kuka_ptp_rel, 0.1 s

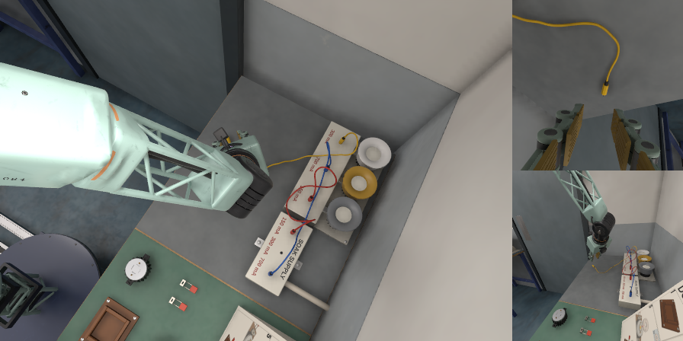R joints 48 55 95 59 46 32, 751 -482 115, 48 40 -78, -75 65 -13, 44. Torso joints 197. Base. Camera 443 -705 969, 30 13 -94, 51 -86 4

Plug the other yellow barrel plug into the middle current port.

PTP_REL {A1 0.17, A2 1.41, A3 -1.64, A4 -0.45, A5 2.19, A6 1.84}
